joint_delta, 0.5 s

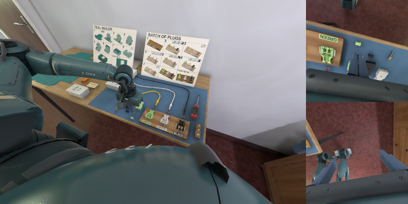R joints -6 111 12 126 110 -82 38, 329 -350 201, 0 0 -100, 0 -100 0, 110. L joints 98 64 -113 126 -97 75 64, 356 253 57, 0 1 -100, -3 100 1, 0. Torso joints 356. Base. Head 23 49. Camera 101 30 481, 61 26 -75, 39 -92 0

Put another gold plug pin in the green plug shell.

R499500500501499501501500 L470327514489492482651499 T501 E499500
